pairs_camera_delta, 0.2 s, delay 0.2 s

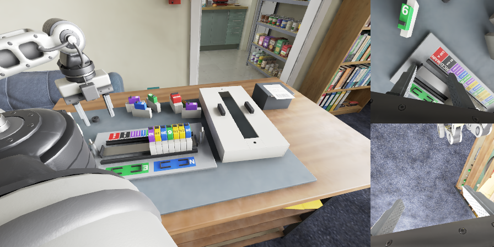R 430 202 -70, 0 77 64, -66 -48 58, 110. L -249 -20 473, 0 77 64, 78 -40 48, 58. Base. Head 49 40. Camera 411, 0 -77 -64

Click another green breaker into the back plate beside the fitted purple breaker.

R: position x=+0 y=+0 z=+0 | L: position x=-22 y=+0 z=+6 rotation rx=+0.0 ry=-13.9 rz=-11.1 | base forward=+0 left=+0 turn_left=+0.0 | head pan=-0.1 tilt=+0.0
